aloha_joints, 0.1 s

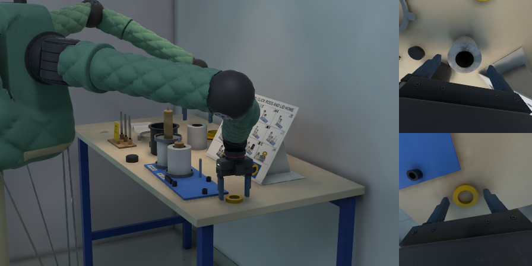R joints 82 76 -111 122 -108 68 -21, 560 -435 21, 0 0 -100, 95 -32 0, 80. L joints 103 28 -125 87 105 -62 78, 871 139 128, 0 0 -100, 44 -90 0, 108. Torso joints 683. Base. Camera -720 -1828 697, 61 75 -24, 78 -63 0
[1.801, 0.489, -2.181, 1.513, 1.826, -1.088, 1.358, 0.98, 1.433, 1.327, -1.930, 2.132, -1.887, 1.179, -0.368, 0.73, 0.683, 0.000, 0.000, 0.000]

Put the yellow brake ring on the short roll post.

[1.802, 0.490, -2.181, 1.515, 1.826, -1.087, 1.359, 0.98, 1.424, 1.324, -1.932, 2.128, -1.896, 1.169, -0.365, 0.73, 0.683, 0.000, 0.000, 0.000]
